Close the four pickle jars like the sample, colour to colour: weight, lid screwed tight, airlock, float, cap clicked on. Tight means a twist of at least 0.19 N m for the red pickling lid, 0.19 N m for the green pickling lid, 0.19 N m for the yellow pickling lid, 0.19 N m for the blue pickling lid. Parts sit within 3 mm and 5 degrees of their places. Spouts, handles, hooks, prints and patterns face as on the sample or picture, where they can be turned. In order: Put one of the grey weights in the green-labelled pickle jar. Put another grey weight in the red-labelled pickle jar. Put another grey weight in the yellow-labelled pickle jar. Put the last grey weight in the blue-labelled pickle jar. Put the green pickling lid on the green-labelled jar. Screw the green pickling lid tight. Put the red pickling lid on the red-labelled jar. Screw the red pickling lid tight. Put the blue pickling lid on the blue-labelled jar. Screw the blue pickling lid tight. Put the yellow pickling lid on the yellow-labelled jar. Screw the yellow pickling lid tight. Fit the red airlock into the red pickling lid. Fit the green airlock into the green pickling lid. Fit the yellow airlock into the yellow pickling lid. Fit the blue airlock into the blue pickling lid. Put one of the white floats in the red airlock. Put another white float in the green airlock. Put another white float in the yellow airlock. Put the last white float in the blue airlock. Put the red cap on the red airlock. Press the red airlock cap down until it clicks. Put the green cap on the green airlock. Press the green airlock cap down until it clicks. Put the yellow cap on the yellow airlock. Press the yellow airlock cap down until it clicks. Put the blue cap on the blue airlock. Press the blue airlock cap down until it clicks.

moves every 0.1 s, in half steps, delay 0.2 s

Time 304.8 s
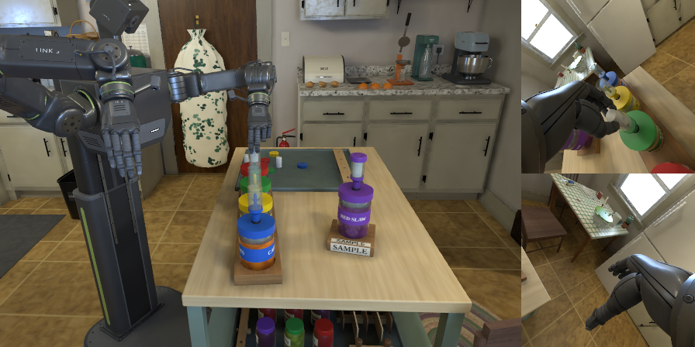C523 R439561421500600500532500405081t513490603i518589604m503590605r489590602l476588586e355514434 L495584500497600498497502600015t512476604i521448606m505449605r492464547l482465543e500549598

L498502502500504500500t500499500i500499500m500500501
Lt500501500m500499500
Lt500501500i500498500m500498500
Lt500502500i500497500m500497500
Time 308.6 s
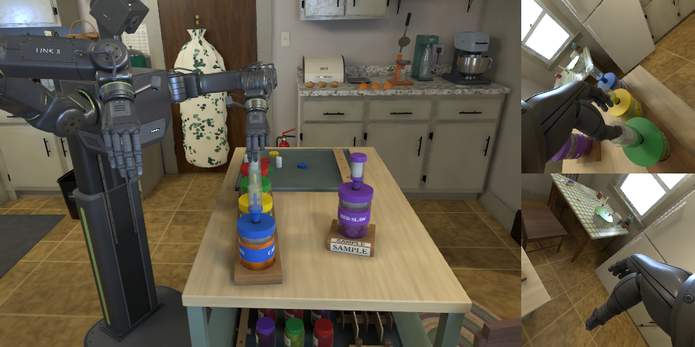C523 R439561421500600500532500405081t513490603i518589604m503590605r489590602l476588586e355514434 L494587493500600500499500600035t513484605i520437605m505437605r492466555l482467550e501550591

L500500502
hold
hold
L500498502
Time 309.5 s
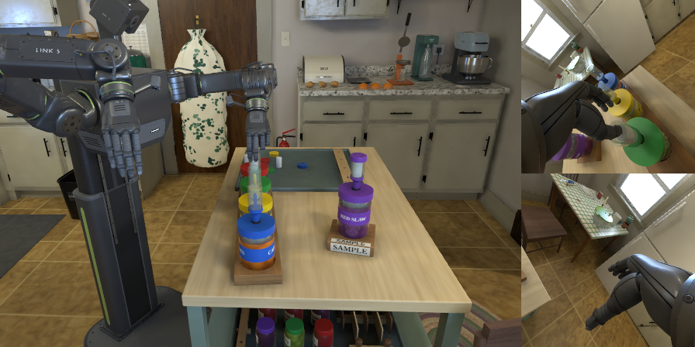C523 R439561421500600500532500405081t513490603i518589604m503590605r489590602l476588586e355514434 L494586493500600500499500600034t513484605i520437605m505437605r492466555l482467550e501550591

hold
hold
hold
hold
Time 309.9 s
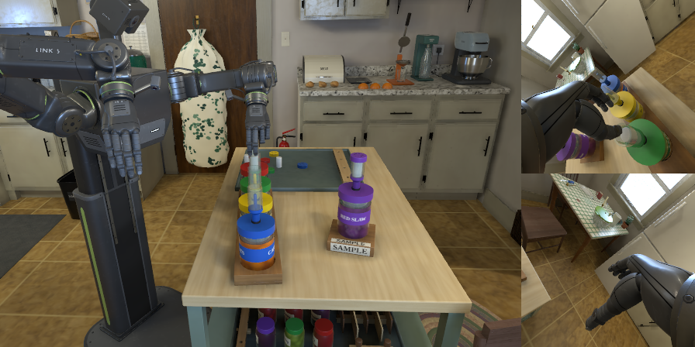C523 R439561421500600500532500405081t513490603i518589604m503590605r489590602l476588586e355514434 L494582493500600500499500600034t513484605i520437605m505437605r492466555l482467550e501548590

L498502502
L496504504
hold
hold
L498500502
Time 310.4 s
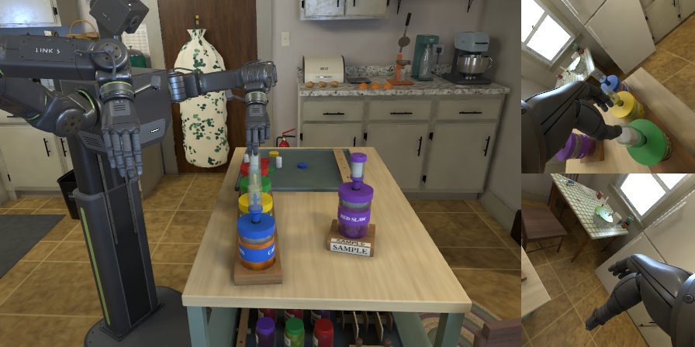C523 R439561421500600500532500405081t513490603i518589604m503590605r489590602l476588586e355514434 L494582493500600500499500600034t513484605i520437605m505437605r492466555l482467550e501548590

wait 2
L498502502
L498506502
L498512502
L498514502
L498516502
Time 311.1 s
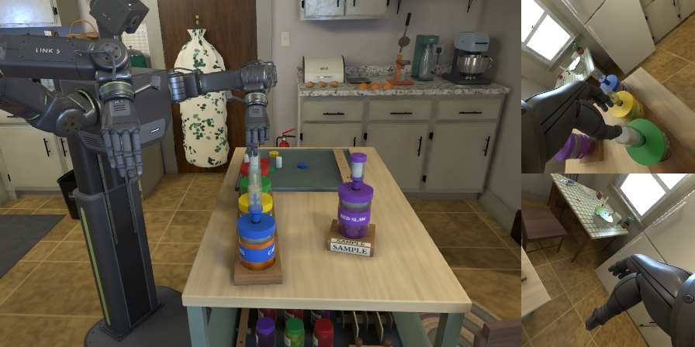C523 R439561421500600500532500405081t513490603i518589604m503590605r489590602l476588586e355514434 L494583493500600500499500600034t513484605i520437605m505437605r492466555l482467550e501548591

L498516502
L498516502
L498514502
L498514502
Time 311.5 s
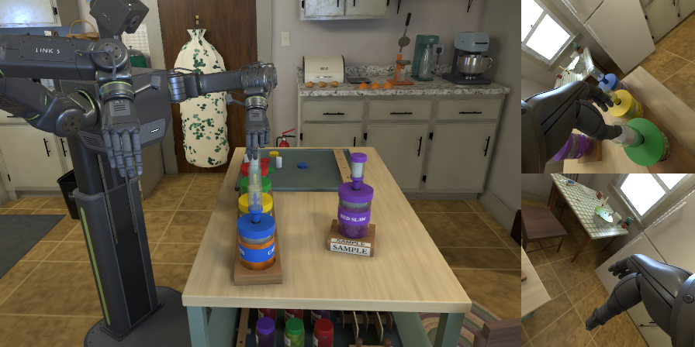C523 R439561421500600500532500405081t513490603i518589604m503590605r489590602l476588586e355514434 L494586493500600500499500600034t513484605i520437605m505437605r492466555l482467550e501550591

L500510502
L498498502
Lt500501500
hold
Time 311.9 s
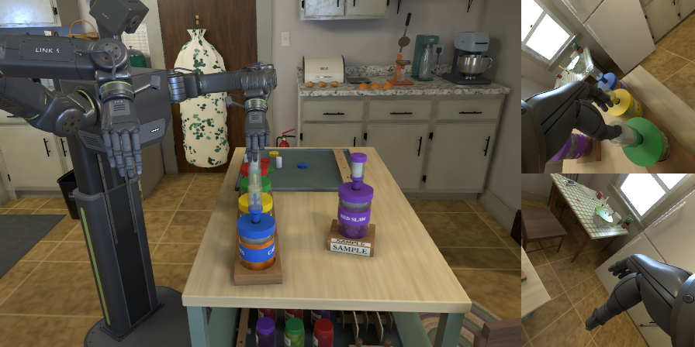C523 R439561421500600500532500405081t513490603i518589604m503590605r489590602l476588586e355514434 L494587493500600500499500600034t513483604i520437605m505437605r492466555l482467550e501550591

hold
hold
hold
L500498502
hold
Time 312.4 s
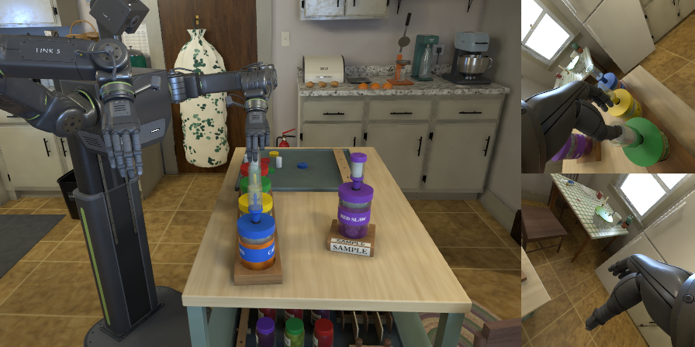C523 R439561421500600500532500405081t513490603i518589604m503590605r489590602l476588586e355514434 L494587493500600500499500600034t513484604i520437605m505437605r492466555l482467550e501550591

hold
hold
L500496502
L498492502
L498478502
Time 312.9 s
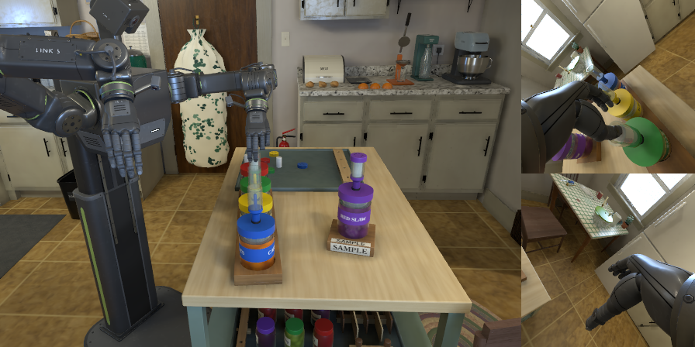C523 R439561421500600500532500405081t513490603i518589604m503590605r489590602l476588586e355514434 L494587493500600500499500600034t513484604i520437605m505437605r492466555l482467550e501550591

L498466502
L498468502
hold
L498490502
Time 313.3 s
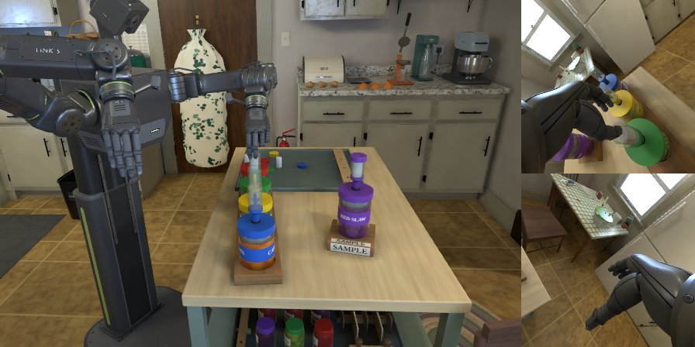C523 R439561421500600500532500405081t513490603i518589604m503590605r489590602l476588586e355514434 L494584493500600500499500600034t513484604i520437605m505437605r492466555l482467550e501550591

hold
hold
hold
L506484504
L520470508
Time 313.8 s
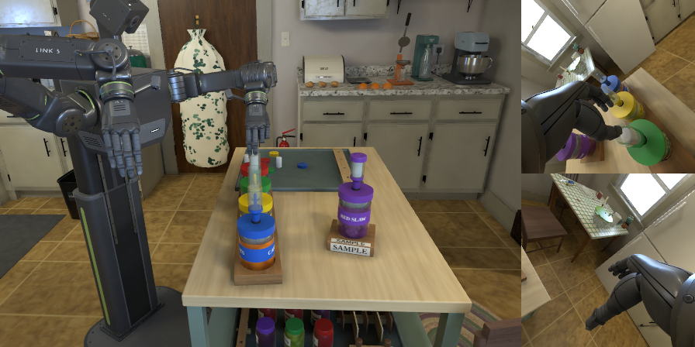C523 R439561421500600500532500405081t513490603i518589604m503590605r489590602l476588586e355514434 L494582493500600500499500600034t513484604i520437605m505437605r492466555l482467550e501549590

L554468515500498500500
L589476524500496500500
L619496531500494500500
L635512535
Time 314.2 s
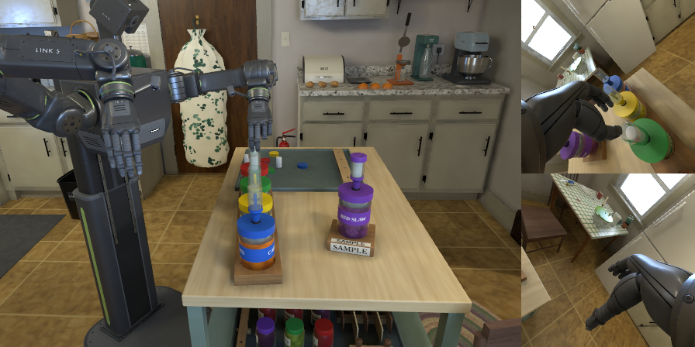C523 R439561421500600500532500405081t513490603i518589604m503590605r489590602l476588586e355514434 L497579494500600500499500600034t513484604i520437605m505437605r492466555l482467550e501548591

L639526543500494498500e500520512
L639532551e500520510
L634536565500494498500e500520512
L626540577e498520518
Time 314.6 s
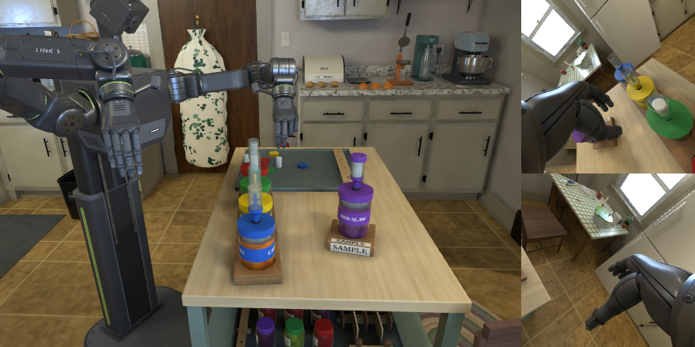C523 R439561421500600500532500405081t513490603i518589604m503590605r489590602l476588586e355514434 L516579498499600500497500600034t513484604i520437605m505437605r492466555l482467550e501550593

L614540593500494498500
L601540608
L587540620500494498500
L575538628
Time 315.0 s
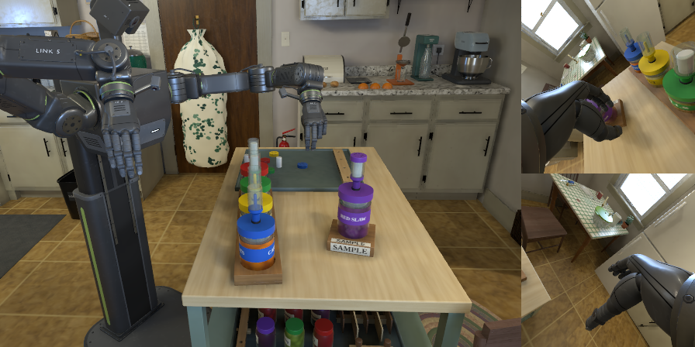C523 R439561421500600500532500405081t513490603i518589604m503590605r489590602l476588586e355514434 L536585508499600500494500600034t513484604i520437605m505437605r492466555l482467550e501553596

L565538634500496500500
L559538637500496500500
L551538641500496500500e483512556
L547538643502496500500
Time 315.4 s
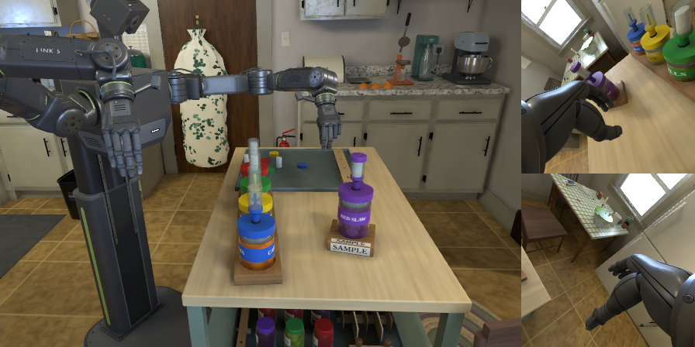C523 R439561421500600500532500405081t513490603i518589604m503590605r489590602l476588586e355514434 L549591526500600500492500600034t513484604i520437605m505437605r492466555l482467550e499557604

L539538645502496500500
L529538645502496500500
L511538646500496498500
L491540644500494498500
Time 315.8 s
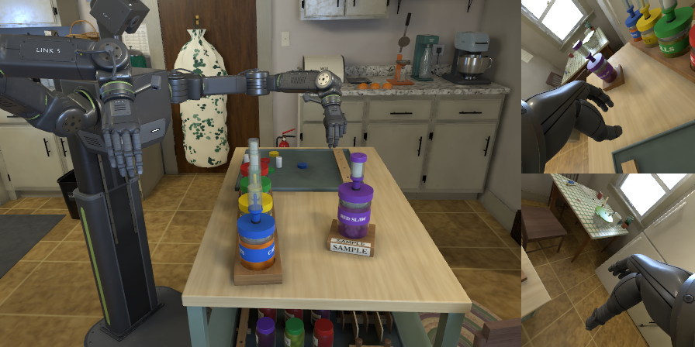C523 R439561421500600500532500405081t513490603i518589604m503590605r489590602l476588586e355514434 L557597548500600499490500599034t513484604i520437605m505437605r492466555l482467550e496559613

L463538641
L439536633502494500500
L415532620
L399530608502496500500
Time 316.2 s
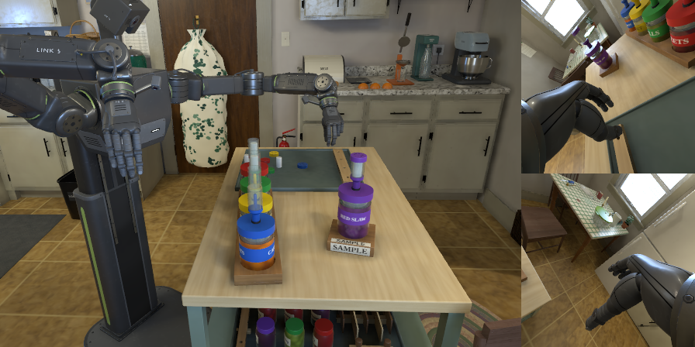C523 R439561421500600500532500405081t513490603i518589604m503590605r489590602l476588586e355514434 L558604569500600499487501599034t513484604i520437605m505437605r492466555l482467550e490561625

L384530597500496502500
L376530589500496502500
L372534583500494502500e388460583
L372540579e388462569
